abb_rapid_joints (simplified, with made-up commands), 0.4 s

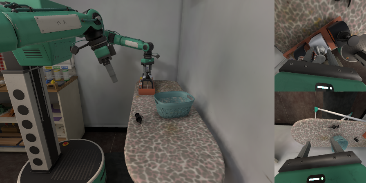R joints 65 73 -64 136 72 -83 47, 461 -297 1005, 33 8 -94, -25 97 0, 71. L joints 67 56 -79 89 78 -81 170, 613 387 848, -1 -1 -100, -68 -73 1, 48. Torso joints 651. Base. Camera 579 -910 1170, -4 94 -35, 100 4 -1
T_ROB_R: MoveAbsJ [64.9,73.1,-64.0,136.2,71.9,-82.7,46.9], v10, fine, tool0;
T_ROB_R: g_MoveTo 70.8;
T_ROB_L: MoveAbsJ [66.8,55.7,-79.2,88.8,77.6,-81.1,169.6], v10, fine, tool0;
T_ROB_L: g_MoveTo 47.8;
Set_torso [650.7];
Set_base [0.0,0.0,0.0];

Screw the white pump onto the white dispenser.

T_ROB_L: MoveAbsJ [66.5,55.7,-79.3,88.7,77.4,-80.7,169.5], v20, fine, tool0;
Set_base [0.0,0.1,0.0];
